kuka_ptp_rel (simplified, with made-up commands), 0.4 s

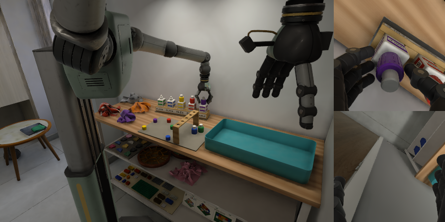R joints -26 141 25 99 -69 42 40, 515 -383 512, 0 0 -100, 0 100 0, 126, tips 0 -75 145, 23 74 147, 0 74 147, -23 74 147. L joints 64 51 -73 33 -75 -5 69, 534 602 131, -1 -1 -100, -100 -1 1, 43, tips 0 31 145, 23 -29 147, 0 -30 147, -23 -29 146. Torso joints 926. Base. Camera 289 -753 670, -2 91 -41, 100 0 -5

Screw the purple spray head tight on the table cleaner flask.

R: PTP_REL {A1 0.01, A2 -0.05, A3 0.01, A4 0.09, A5 0.02, A6 -0.06, A7 0.06}
L: PTP_REL {A1 -2.92, A2 0.21, A3 8.19, A4 0.45, A5 -1.21, A6 -5.60, A7 42.84}
L: GRIP(42.1)
L: SET_thumb({thumb_x 0.0, thumb_y -1.6, thumb_z 0.1})
L: SET_index({index_x 0.0, index_y 1.5, index_z 0.0})
L: SET_middle({middle_x 0.0, middle_y 1.4, middle_z 0.0})
